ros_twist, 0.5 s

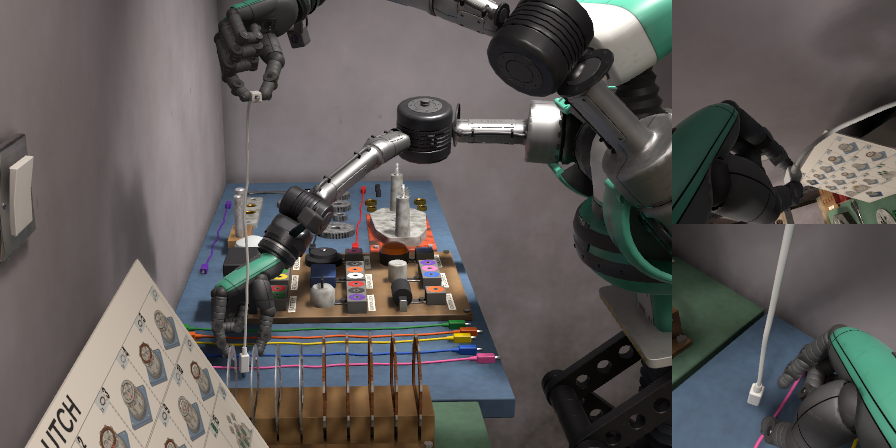R 638 124 29, -4 40 -92, 96 26 7, 17, tips 15 25 124, 15 69 126, 6 44 75, -10 40 66, -21 39 60. L 597 223 406, -16 75 -64, -98 -21 0, 1, tips 15 -35 124, 16 -58 126, 7 -45 65, -10 -42 58, -21 -41 53. Base. Camera 489 1377 591, 1 -96 -29, -100 -1 -2

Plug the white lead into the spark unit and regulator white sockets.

right_twist: {linear: {x: -0.007, y: 0.031, z: -0.005}, angular: {x: 0.00, y: 0.00, z: -0.01}}
right_gripper: {position: 0.017}
right_thumb: {thumb_x: 0.000, thumb_y: 0.000, thumb_z: 0.000}
right_index: {index_x: 0.000, index_y: 0.000, index_z: 0.000}
right_middle: {middle_x: 0.000, middle_y: 0.000, middle_z: 0.000}
right_ring: {ring_x: 0.000, ring_y: 0.000, ring_z: 0.000}
right_little: {little_x: 0.000, little_y: 0.000, little_z: 0.000}
left_twist: {linear: {x: 0.000, y: 0.000, z: 0.000}, angular: {x: 0.00, y: 0.00, z: 0.00}}
left_gripper: {position: 0.000}
left_thumb: {thumb_x: 0.000, thumb_y: 0.000, thumb_z: 0.000}
left_index: {index_x: 0.000, index_y: 0.000, index_z: 0.000}
left_middle: {middle_x: 0.000, middle_y: 0.000, middle_z: 0.000}
left_ring: {ring_x: 0.000, ring_y: 0.000, ring_z: 0.000}
left_little: {little_x: 0.000, little_y: 0.000, little_z: 0.000}
cmd_vel: {linear: {x: 0.000, y: 0.000}, angular: {z: 0.000}}
